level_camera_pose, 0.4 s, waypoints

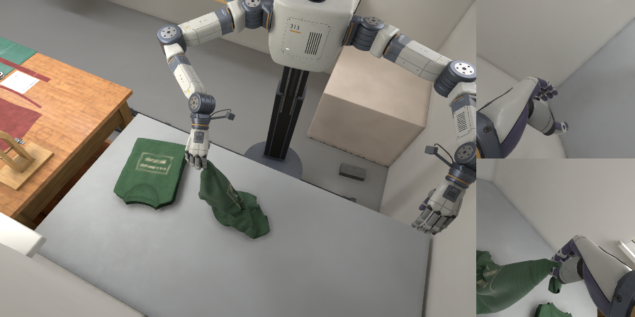R -93 921 562, -2 98 -22, -9 -22 -97, 1, tips 14 35 125, 21 51 126, 3 52 126, -13 47 122, -28 49 109. L 589 833 341, -10 99 -14, 57 17 80, 64, tips 15 -7 124, 21 -86 125, 4 -87 126, -12 -87 122, -28 -89 109. Base. Camera 1299, 3 84 54, 100 -4 0
R477730391498598478491478403001t500500500i500500500m500500500r500500500l500500500 L647708335490599486557517580064t500500500i500500500m500500500r500500500l500500500 B500500500

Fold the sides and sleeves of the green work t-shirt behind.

R468740395498597476491476403000t507544476i497475487m502486493r500499500 Lt500501500m500499499
